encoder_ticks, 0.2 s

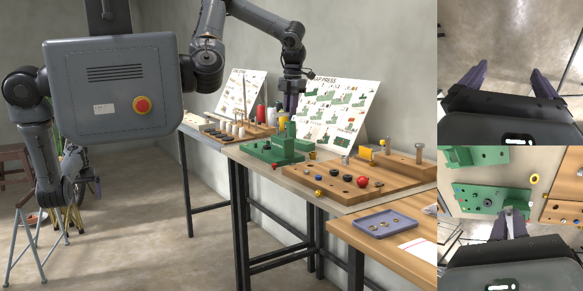R joints 134 12 104 112 57 34 25, 271 -585 979, 1 10 -99, -88 -47 -6, 17. L joints 7 0 -4 95 3 -102 2, 469 220 673, 0 0 -100, 0 100 0, 94. Torso joints 330. Base. Camera -1126 -71 1268, 95 -16 -26, -19 -98 -7
3570,2179,3235,3327,2691,2432,2337,17,2123,2049,1998,3129,2079,893,2068,94,330,0,0,2048

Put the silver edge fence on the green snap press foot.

3542,2153,3310,3322,2651,2385,2478,0,2122,2049,1999,3129,2079,893,2067,94,330,0,0,2048
